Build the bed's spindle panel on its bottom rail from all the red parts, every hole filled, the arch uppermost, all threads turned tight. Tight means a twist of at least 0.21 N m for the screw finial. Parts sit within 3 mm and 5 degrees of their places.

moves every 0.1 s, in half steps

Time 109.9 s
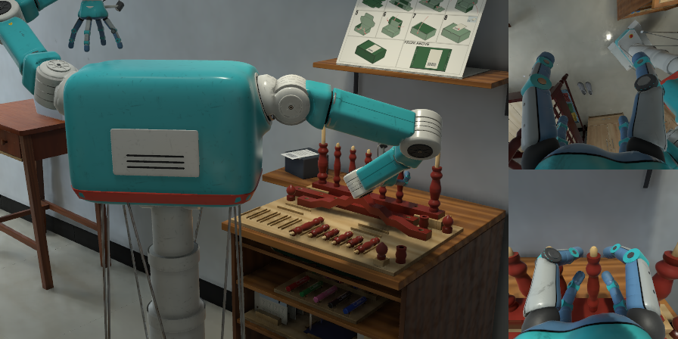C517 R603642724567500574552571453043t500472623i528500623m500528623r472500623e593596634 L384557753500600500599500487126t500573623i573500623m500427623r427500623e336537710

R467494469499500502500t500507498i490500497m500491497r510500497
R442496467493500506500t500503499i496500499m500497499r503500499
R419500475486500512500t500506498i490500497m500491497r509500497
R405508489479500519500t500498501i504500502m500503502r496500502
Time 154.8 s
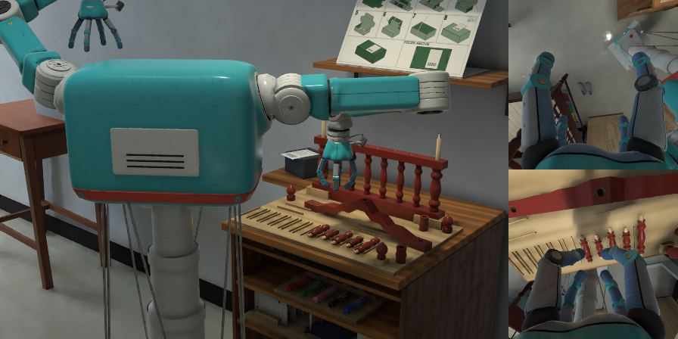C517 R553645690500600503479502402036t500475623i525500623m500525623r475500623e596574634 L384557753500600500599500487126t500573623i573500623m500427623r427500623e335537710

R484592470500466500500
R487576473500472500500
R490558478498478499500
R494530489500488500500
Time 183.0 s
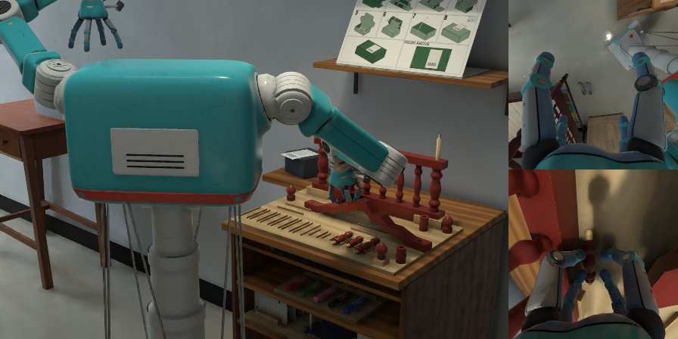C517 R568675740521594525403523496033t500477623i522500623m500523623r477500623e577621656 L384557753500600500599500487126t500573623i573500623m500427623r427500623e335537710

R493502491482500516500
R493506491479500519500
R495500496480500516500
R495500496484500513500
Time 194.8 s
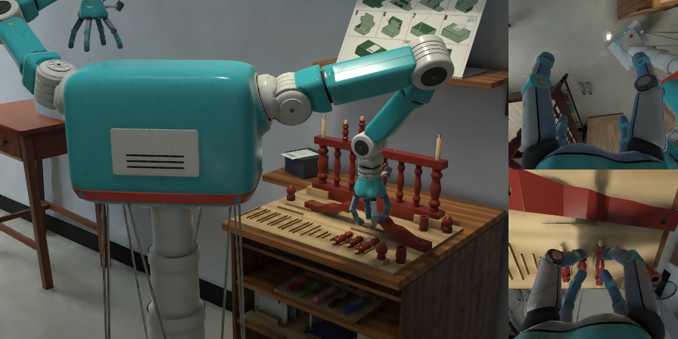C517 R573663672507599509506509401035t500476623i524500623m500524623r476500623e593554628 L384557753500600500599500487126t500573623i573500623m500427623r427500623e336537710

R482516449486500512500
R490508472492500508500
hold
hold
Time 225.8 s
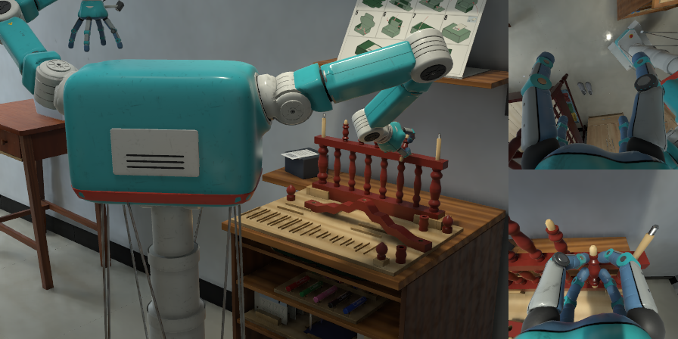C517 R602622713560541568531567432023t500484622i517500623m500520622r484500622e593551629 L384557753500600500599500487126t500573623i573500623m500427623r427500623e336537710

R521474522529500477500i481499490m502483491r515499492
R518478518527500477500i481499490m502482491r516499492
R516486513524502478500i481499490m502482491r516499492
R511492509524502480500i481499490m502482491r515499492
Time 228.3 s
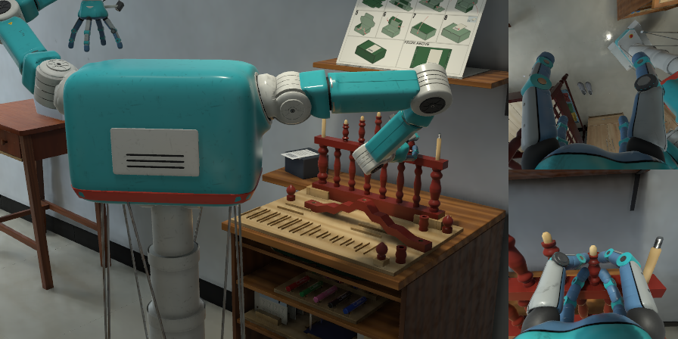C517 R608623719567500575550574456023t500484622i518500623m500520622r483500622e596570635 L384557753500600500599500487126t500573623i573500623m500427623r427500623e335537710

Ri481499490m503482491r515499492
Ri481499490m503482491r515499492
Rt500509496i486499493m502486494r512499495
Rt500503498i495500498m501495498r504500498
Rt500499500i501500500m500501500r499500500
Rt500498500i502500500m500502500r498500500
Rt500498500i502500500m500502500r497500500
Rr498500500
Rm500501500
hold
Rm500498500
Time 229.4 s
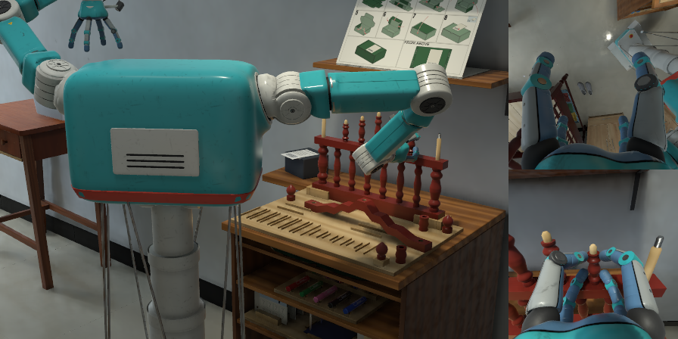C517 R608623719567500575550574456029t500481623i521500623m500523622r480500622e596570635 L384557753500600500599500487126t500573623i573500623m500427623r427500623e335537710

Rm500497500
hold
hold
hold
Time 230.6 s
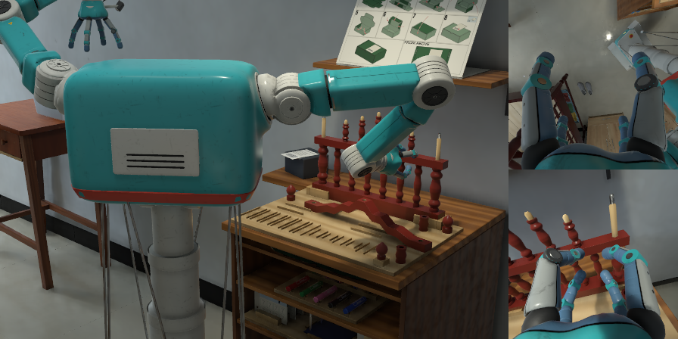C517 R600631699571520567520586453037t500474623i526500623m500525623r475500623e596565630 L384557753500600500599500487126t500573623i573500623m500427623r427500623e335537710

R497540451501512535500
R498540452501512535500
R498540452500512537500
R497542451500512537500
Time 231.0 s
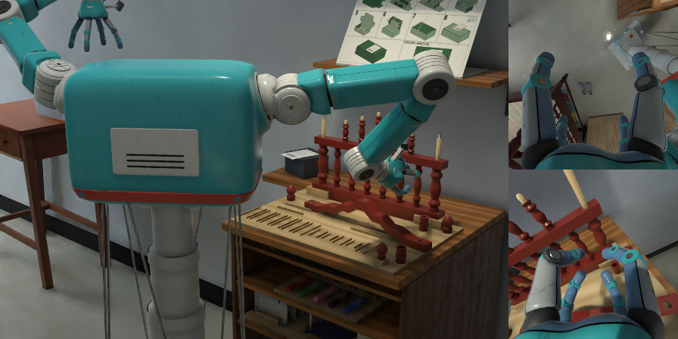C517 R600641689569539561492588453038t500474623i526500623m500526623r474500623e595562628 L384557753500600500599500487126t500573623i573500623m500427623r427500623e335537710

R497542451499514534500
R498542452499514534500
R498540452501512535500
R499540450500512537500
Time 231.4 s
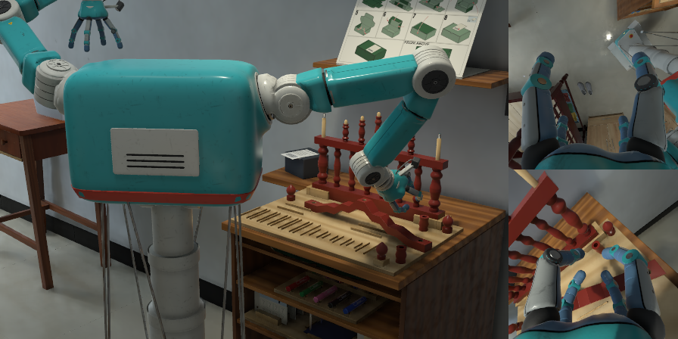C517 R599650679563554556469583454038t500474623i526500623m500526623r474500623e594559626 L384557753500600500599500487126t500573623i573500623m500427623r427500623e335537710

R498540452500512537500
R501538457501514535500
R504534465499516534500
R507528477497516533500
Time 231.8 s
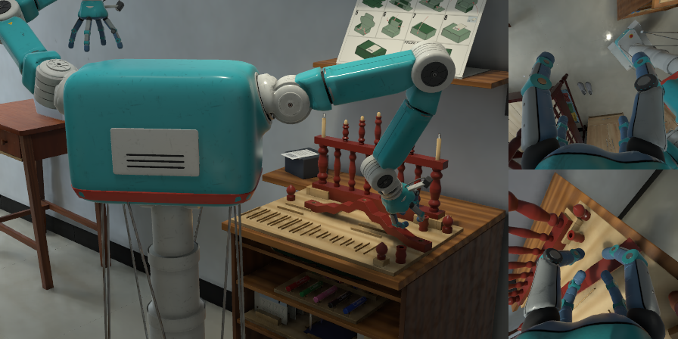C517 R599660670550572549440569459038t500474623i526500623m500526623r474500623e594555625 L384557753500600500599500487126t500573623i573500623m500427623r427500623e335537710

R510522491497518533500
R513516505496520531500
R520510519494522530500
R524504530492522529500
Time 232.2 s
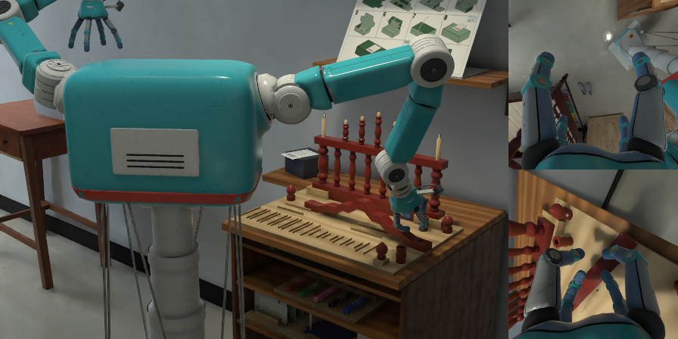C517 R602664671540582540423554466038t500474623i526500623m500526623r474500623e593552626 L384557753500600500599500487126t500573623i573500623m500427623r427500623e335537710

R524496540492522525500
R524492547491522522500
R526492548491522522500
R528492548491522522500
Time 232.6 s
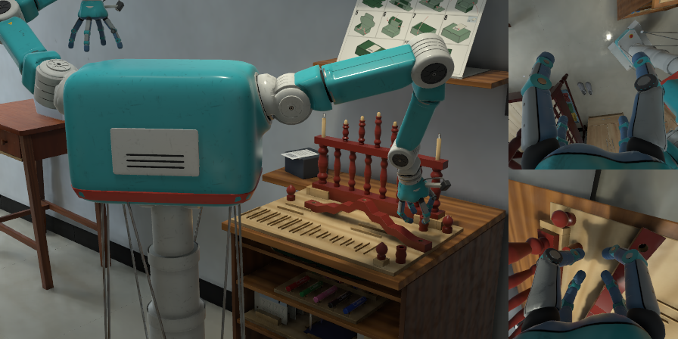C517 R608664681529592528409535479038t500474623i526500623m500526623r474500623e593553627 L384557753500600500599500487126t500573623i573500623m500427623r427500623e335537710

R526490548491522522500
R524490551491524522500
R524492547491522522500
R519494538494518519500
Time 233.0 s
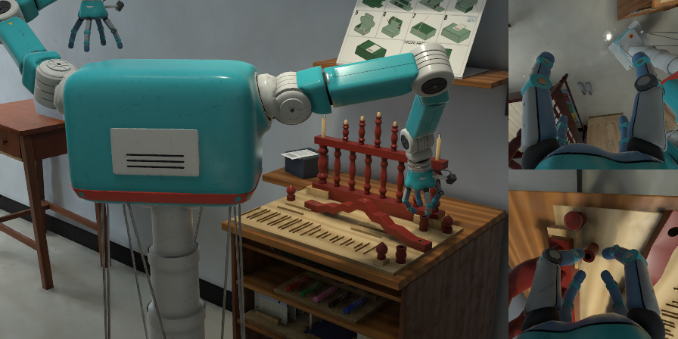C517 R613662692517597518402519492038t500474623i526500623m500526623r474500623e595558631 L384557754500600500599500487126t500573623i573500623m500427623r427500623e335537710

R511494526496512514500
hold
hold
hold
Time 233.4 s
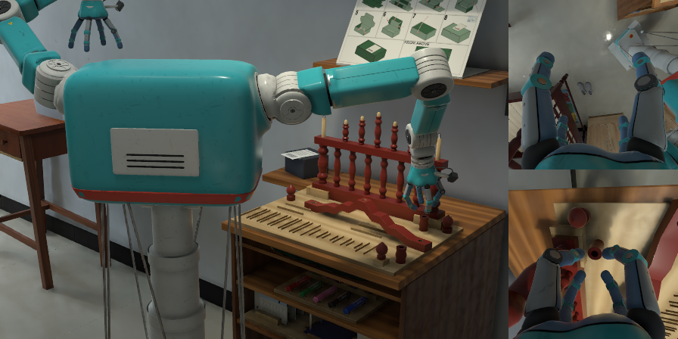C517 R614662695513598517401514496038t500474623i526500623m500526623r474500623e595561632 L384557753500600500599500487126t500573623i573500623m500427623r427500623e335537710

R501498498
R501504498
R503518499
R503530499
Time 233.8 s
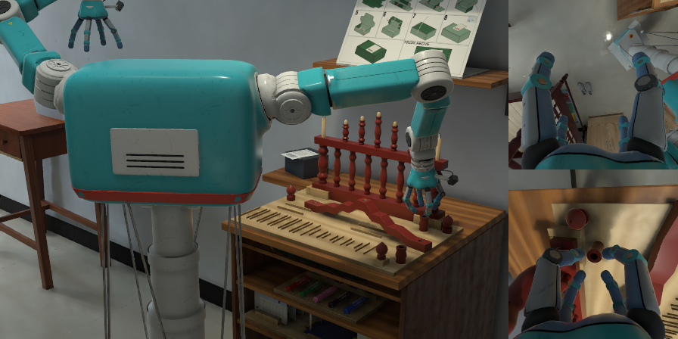C517 R614665694513598517401514496038t500474623i526500623m500526623r474500623e596562633 L384557753500600500599500487126t500573623i573500623m500427623r427500623e335537710

R504532502
R502528501
R502524501
R502518501
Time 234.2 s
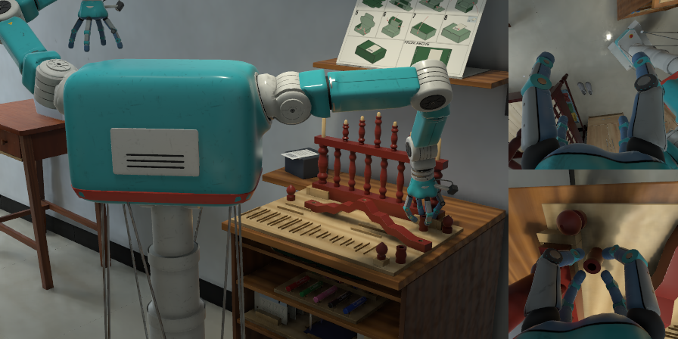C517 R615670695513598516401514496038t500474623i526500623m500526623r474500623e596568634 L384557753500600500599500487126t500573623i573500623m500427623r427500623e335537710

R502508501
hold
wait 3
Rt500504500i495500500m500495500r505500500
hold
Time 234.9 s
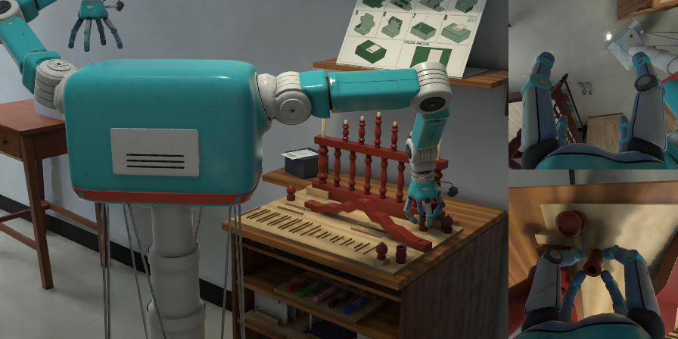C517 R615672695514598517401514496035t500476623i524500623m500524623r476500623e596569635 L384557753500600500599500487126t500573623i573500623m500427623r427500623e335537710

Ri495500500
Rt500504501i495500500m500495500r505500500
Rt500504501i495500500m500495500r505500500
Rt500504500i495500500m500495500r505500500
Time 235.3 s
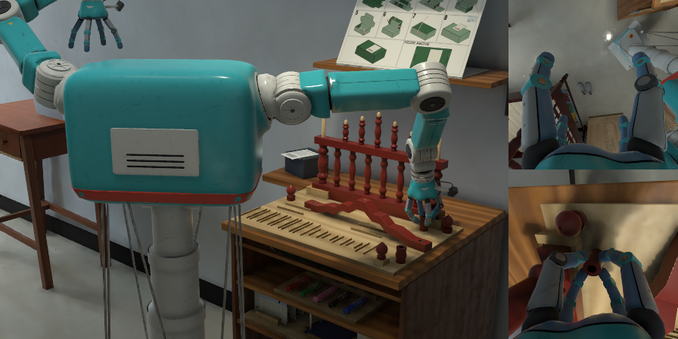C517 R615672695514598517401514496026t500481624i519500624m500519623r481500623e596569635 L384557753500600500599500487126t500573623i573500623m500427623r427500623e335537710

Rt500506500i497500500m500497500r501500500
Rt500504498i494500497m500494497r506500497
Rt500509495i486500493m500486493r514500493
Rt500513493i480500489m500479489r521500489
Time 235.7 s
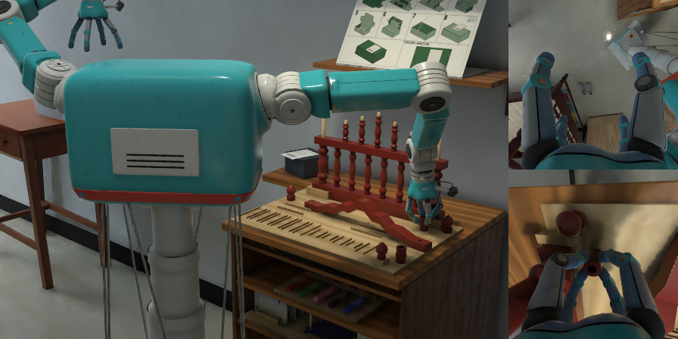C517 R615672695514598517401514496023t500482623i518500623m500518623r482500623e596569635 L384557753500600500599500487126t500573623i573500623m500427623r427500623e335537710

R498492499t500514493i480500489m500480489
R498480499r519500490
R499464497
R496452494
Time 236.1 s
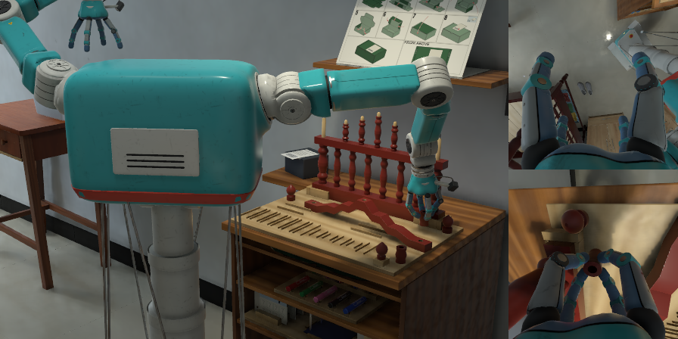C517 R615667695514598517401514496022t500483623i517500623m500518623r483500623e596566634 L384557754500600500599500487126t500573623i573500623m500427623r427500623e335537710

R494450493
R494460493
R496472494
hold
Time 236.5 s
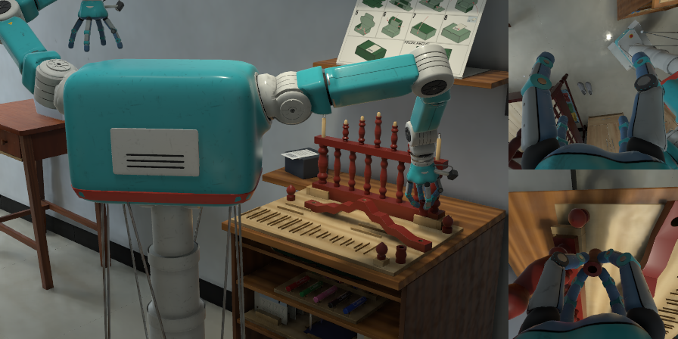C517 R614659694514598517401515496022t500483623i517500623m500518623r483500623e595559632 L384557753500600500599500487126t500573623i573500623m500427623r427500623e335537710

hold
R500498500
hold
hold
R489476506500498500500
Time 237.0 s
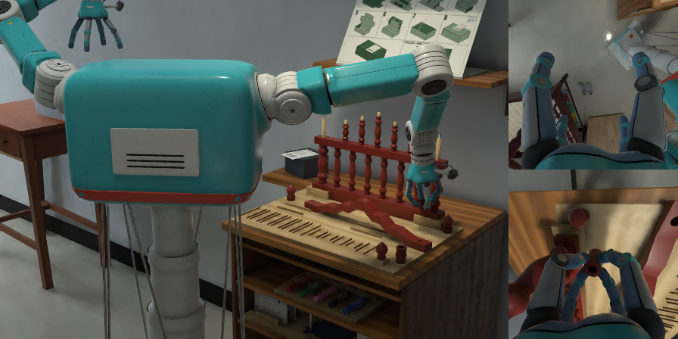C517 R614659694514598517401514496022t500483623i517500623m500518623r483500623e595559631 L384557753500600500599500487126t500573623i573500623m500427623r427500623e335537710

R474454515498494499500
R461434525498492499500
R453422530499490502500
R451414534499488502500
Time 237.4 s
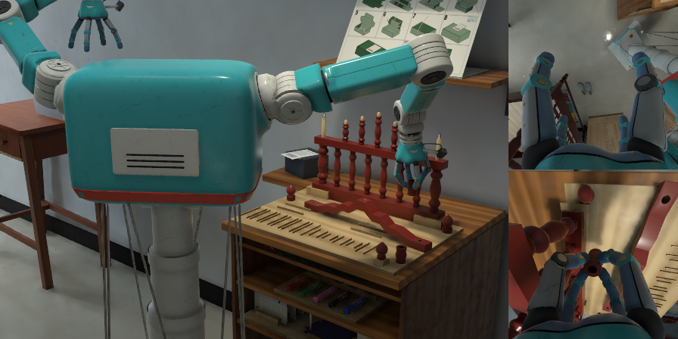C517 R605644700512598517402514489022t500483623i517500623m500518623r483500623e593553630 L384557753500600500599500487126t500573623i573500623m500427623r427500623e335537710

R449414535497488501500
R447412534498488499500
R449412535498488499500
R449412535499488502500
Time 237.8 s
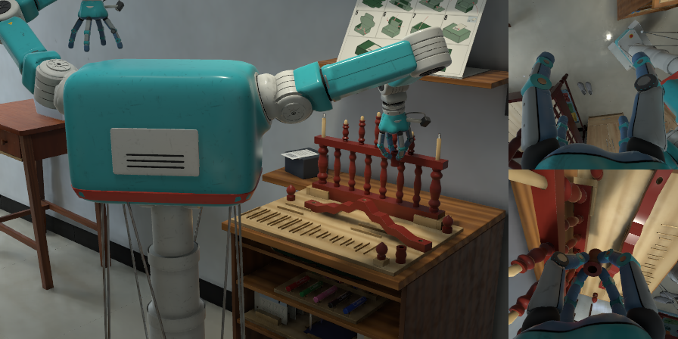C517 R595628706512598516403515481022t500483623i517500623m500518623r483500623e592548630 L384557753500600500599500487126t500573623i573500623m500427623r427500623e335537710

R447414534499488502500
R449414533497490501500
R448414537497490501500
R447418543499488502500
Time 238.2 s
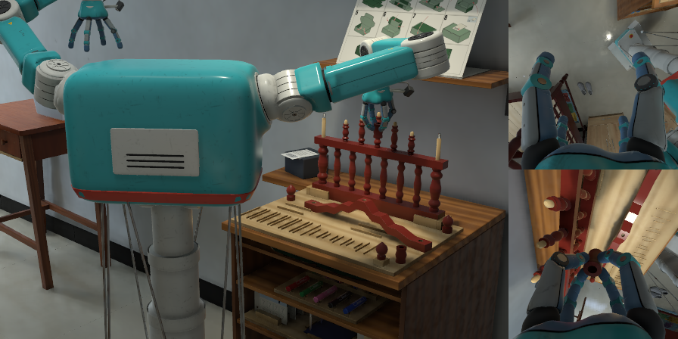C517 R584609714510598516405514473022t500483623i517500623m500518623r483500623e593551634 L384557753500600500599500487126t500573623i573500623m500427623r427500623e335537710

R446426551499486502500e506534570
R445440564497486501500e501540591
R445452575498486499500e492542607
R448472584498488499500e480534611
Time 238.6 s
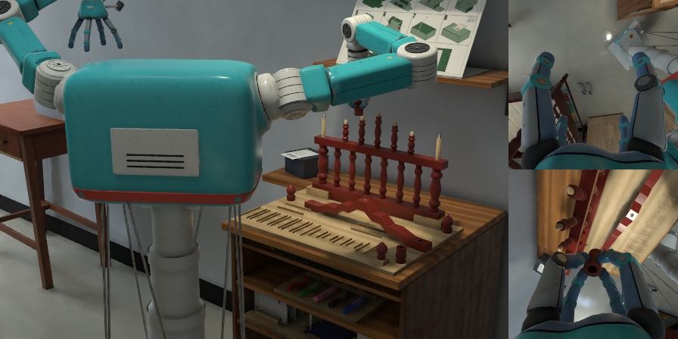C517 R572596727508599515408513463022t500483623i517500623m500518623r483500623e593559653 L384557753500600500599500487126t500573623i573500623m500427623r427500623e335537710

R452488590500488500500e470528609
R455500594500488500500
R456508594499488502500
R459512593499488502500
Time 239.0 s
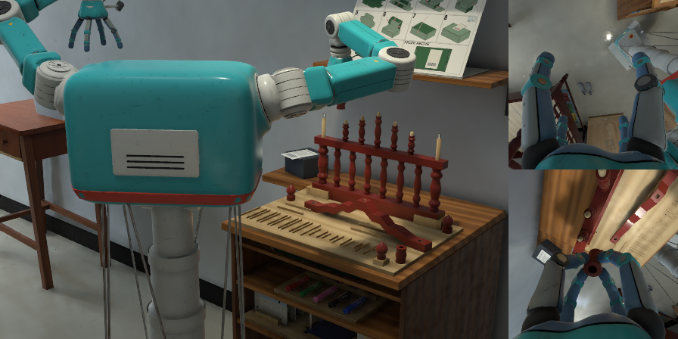C517 R562596748505599515412512455022t500483623i517500623m500518623r483500623e585565676 L384557754500600500599500487126t500573623i573500623m500427623r427500623e336537710

R461512594500488500500
R463512589503490499500
R466512577502490501500
R477516551
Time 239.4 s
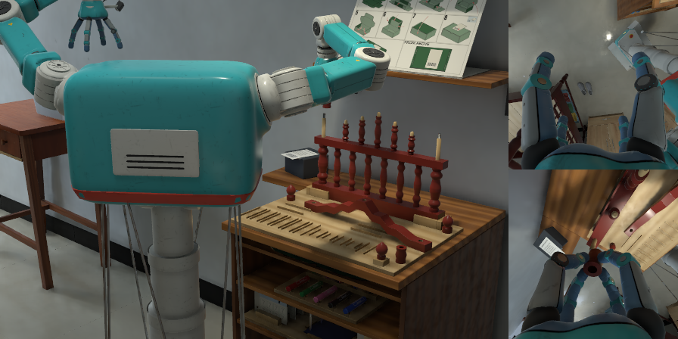C517 R554599767504599514416511447022t500483623i517500623m500518623r483500623e572567693 L384557754500600500599500487126t500573623i573500623m500427623r427500623e336537710

R490520524
R498514506501498498500
R500504500
R498498499502500501500
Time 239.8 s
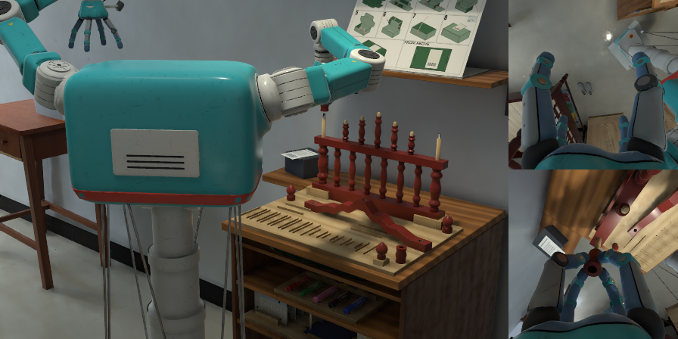C517 R552602771504599514417511446022t500483623i517500623m500518623r483500623e570568696 L384557753500600500599500487126t500573623i573500623m500427623r427500623e336537710

Ri481501489r518501490
R502496496i481501489r518501490
R502496496t500512494i481501490r518501491
R499500497501500498500i481501490r518501491
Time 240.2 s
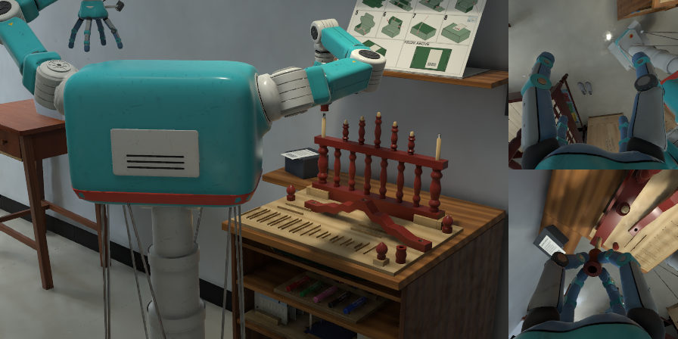C517 R552602771503599515416511446022t500483623i517500623m500518623r483500623e570569695 L384557754500600500599500487126t500573623i573500623m500427623r427500623e336537710

R499506497i481501490r518501491
R499508497i481501490r519501491
R499508497i481501490r519501490
R499506497i481501490r519501490
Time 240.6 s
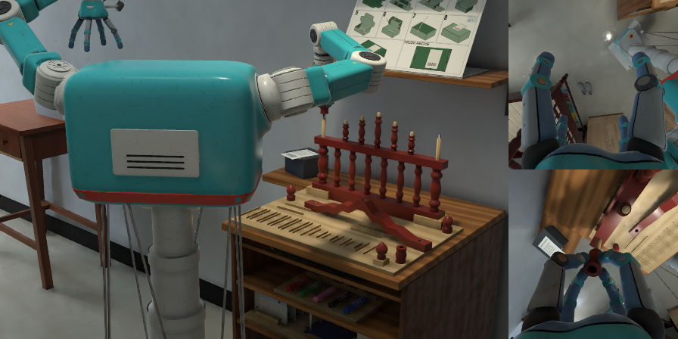C517 R552605771504599515416512446022t500483623i517500623m500518623r483500623e570570695 L384557754500600500599500487126t500573623i573500623m500427623r427500623e336537710

R499508497i481501490r519501490
R501508498i481501490r519501490
R501508498i481502490r519502490
R501506498i481502490r519502490
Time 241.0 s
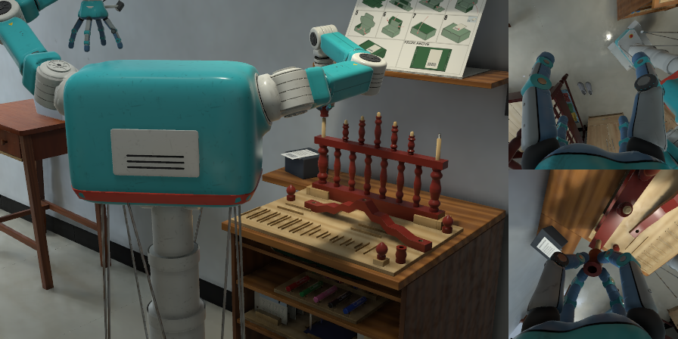C517 R552607771504599515416512446022t500483623i517500623m500518623r483500623e571571695 L384557754500600500599500487126t500573623i573500623m500427623r427500623e336537710

R499506497i481502490r519502490
R499508497i481502490r519502490
R501506498i481502490r519502490
R501502498i481502490r519502490
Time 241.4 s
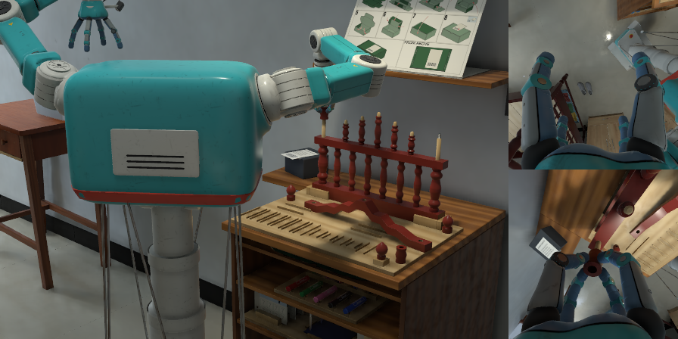C517 R552609771504599515416512446022t500483623i517500623m500518623r483500623e571572695 L384557754500600500599500487126t500573623i573500623m500427623r427500623e336537710

Ri481502490r519502490
R499498497i481502490r519502490
Ri481502490r519502490
R499500497i481502490r519502490
R499516497i481502490r519502490
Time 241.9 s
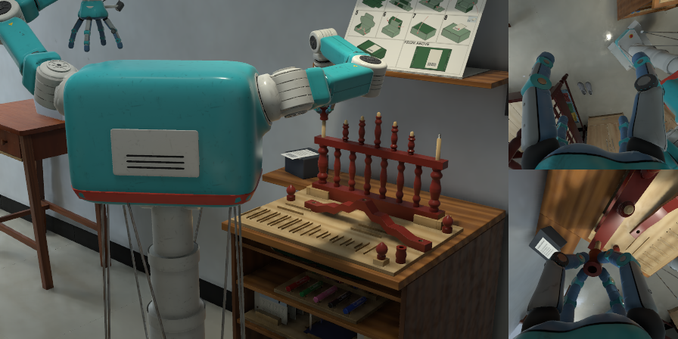C517 R552609771504599515416512447022t500483623i517500623m500518623r483500623e571572695 L384557754500600500599500487126t500573623i573500623m500427623r427500623e336537710

R498534499i481502490r519502490
R498544499i481502490r519502490
R499544497i481502490r519502490
R499536497i481502490r519502490
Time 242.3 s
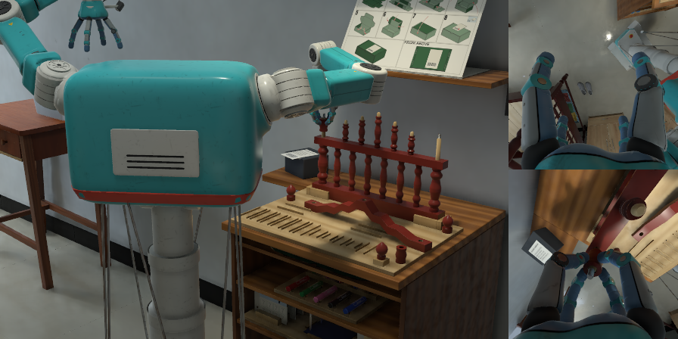C517 R552618771504599515416512447022t500483623i517500623m500518623r483500623e571577694 L384557754500600500599500487126t500573623i573500623m500427623r427500623e336537710

R501528498i481502490r519502490
R501518498i481502490r519502490
R499512497i481502490r519502490
Ri481502490r519502490
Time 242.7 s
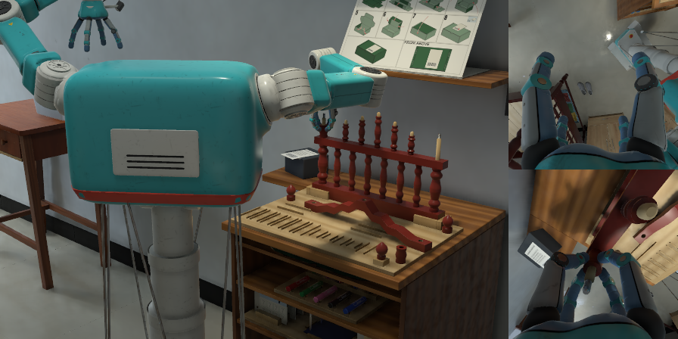C517 R552623771504599515416512447022t500483623i517500623m500517623r483500623e571579694 L384557754500600500599500487126t500573623i573500623m500427623r427500623e336537710

Ri481502490r519502490
Ri481502490r519502490
Ri481502490r519502490
Rt500509495i486502493m500485492r514502493
Rt500503499i495501498m500495498r505501498
Rt500499500i501500500m500501500r499500500
Rt500498500i502500500m500502500r498500500
Rt500497500i503500500m500503500r497500500
Rt500496500i504500500m500504500r496500500
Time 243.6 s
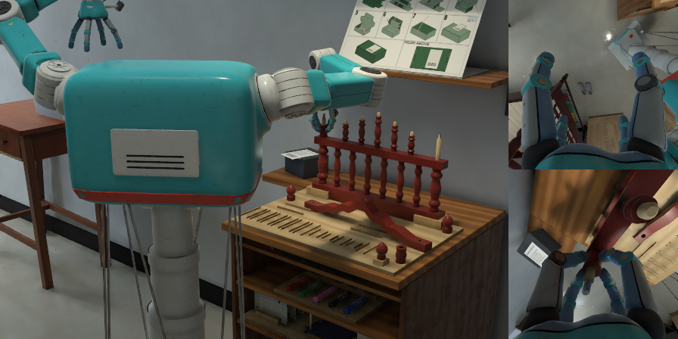C517 R552624771504599515416512447027t500480623i520500623m500520623r480500623e571579694 L384557754500600500599500487126t500573623i573500623m500427623r427500623e336537710

Rt500492500i508500500m500508500r492500500
hold
hold
hold
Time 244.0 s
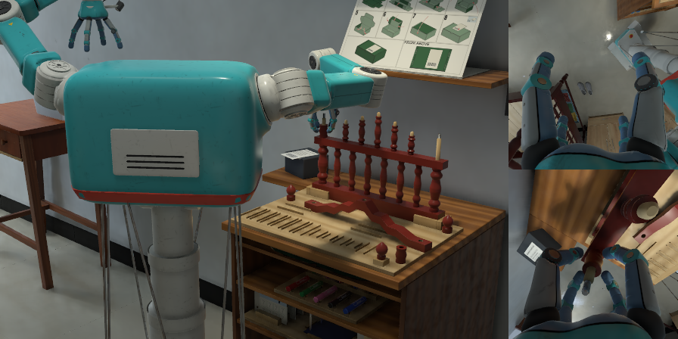C517 R552624771504599515416512447041t500473623i527500623m500527623r473500623e571579694 L384557754500600500599500487126t500573623i573500623m500427623r427500623e336537710

hold
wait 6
R501476498t500502499i497500499m500497499r503500499
R502452496t500507498i491500497m500491497r509500497
R504428484t500502499i497500499m500497499r503500499e508464497
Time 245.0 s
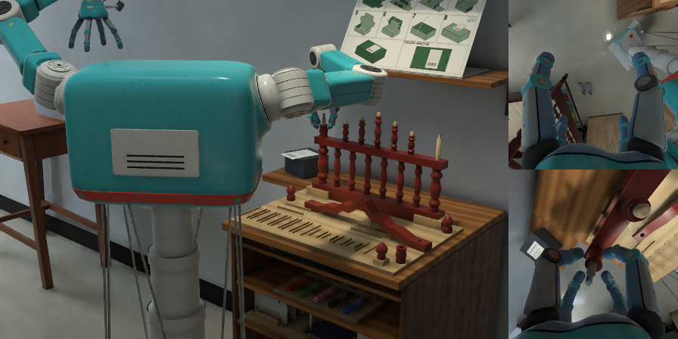C517 R552619771504599515416512447038t500474622i525500622m500525622r475500622e571577694 L384557754500600500599500487126t500573623i573500623m500427623r427500623e336537710

R508420466498498499500t500506498i491500497m500491497r509500497e521456481
R518440436496498498500t500499501i500500501m500501501r500500501
R528470408494498500500t500504499i494500498m500494498r506500498
R530482396496496500500t500497502i506500503m500506503r494500503
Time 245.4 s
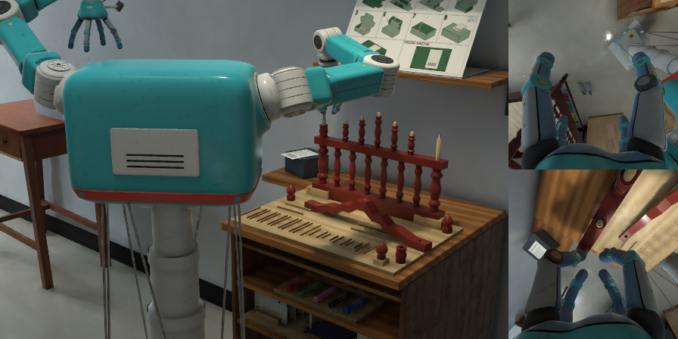C517 R555607758505599513417511445030t500477622i520500621m500521621r480500621e579571685 L384558754500600500599500487126t500573623i573500623m500427623r427500623e335537710

R529484393496496500500m500505502r495500502
R529484393494496500500
R529486393494496500500
R529488393493498501500t500499500i501500500
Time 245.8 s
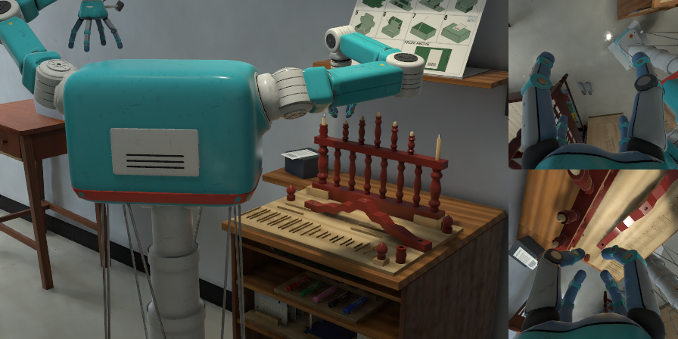C517 R562605735505599510419510442037t500475623i525500623m500525623r475500623e590566666 L384557754500600500599500487126t500573623i573500623m500427623r427500623e335537710

R529490393493498501500
R529500393494496500500
R529510395494496500500
R530522398495496502500
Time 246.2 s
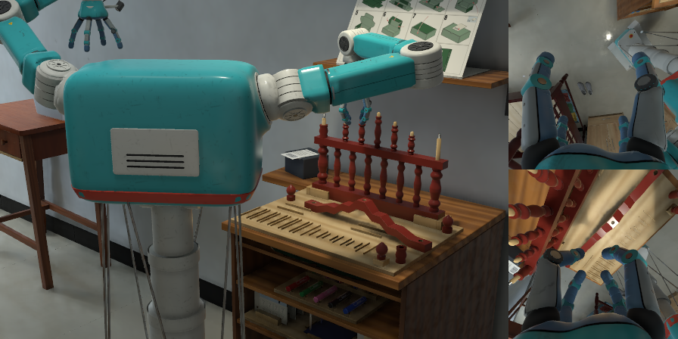C517 R568605715505600507420508440038t500474623i525500623m500525623r475500623e594556642 L384557754500600500599500487126t500573623i573500623m500427623r427500623e336537710

R528536401495496502500
R526550407493496501500
R523558414494496500500
R523566419494496500500
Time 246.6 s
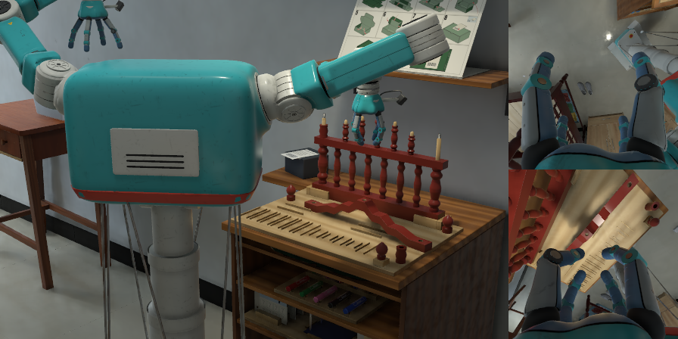C517 R574616692505600502422505437038t500474623i526500623m500525623r475500623e588539624 L384557753500600500599500487126t500573623i573500623m500427623r427500623e335537710

R524570421496496500500e478470469
R522570420496496500500
R521570422496496500500
R522570420494498500500
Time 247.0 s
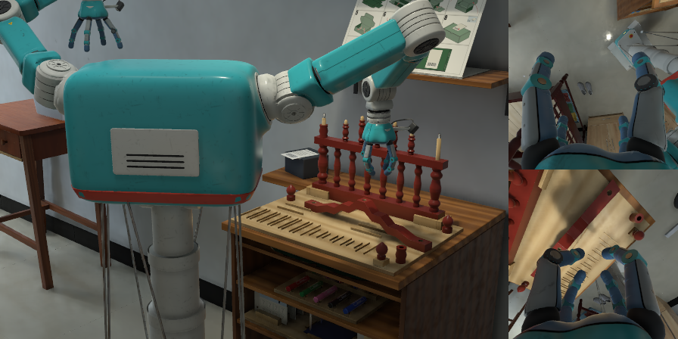C517 R579632675504600498424502435038t500474623i526500623m500525623r475500623e584534619 L384557753500600500599500487126t500573623i573500623m500427623r427500623e335537710

R521570422496498500500
R521570422496496500500
R522570420496496500500
R521570422494496500500
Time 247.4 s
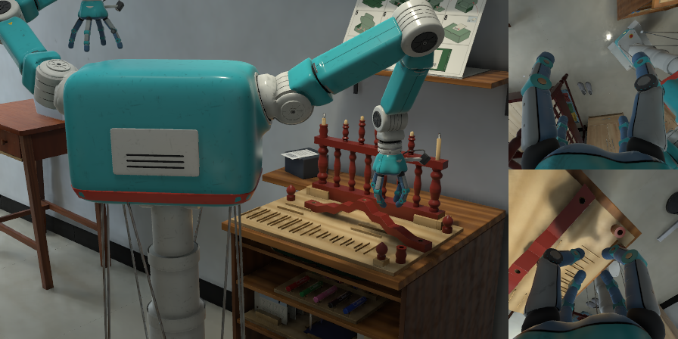C517 R583648659504600495426499433038t500474623i526500623m500525623r475500623e584535621 L384557753500600500599500487126t500573623i573500623m500427623r427500623e335537710

R522566427
R517556438496498500500
R514542452
R506522474
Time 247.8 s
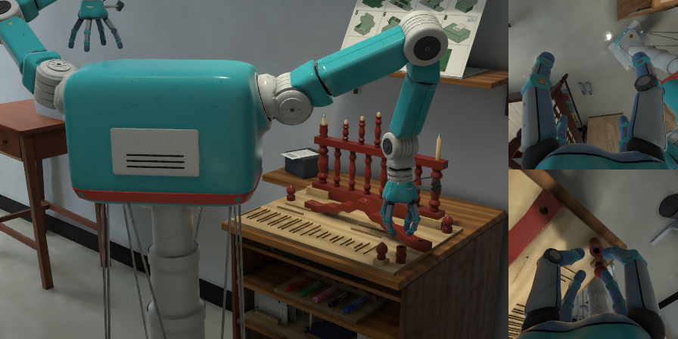C517 R587660646503600492427497432038t500474623i526500623m500525623r475500623e588540623 L384557753500600500599500487126t500573623i573500623m500427623r427500623e335537710

hold
hold
R500496500
R501500498
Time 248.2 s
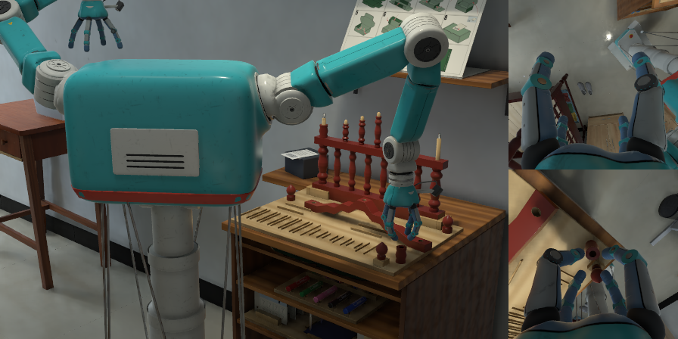C517 R587662644504600492427497432038t500474623i526500623m500525623r475500623e588541623 L384557753500600500599500487126t500573623i573500623m500427623r427500623e335537710

R503512499499498502500
R503526499
R503532499497498501500
R501530498
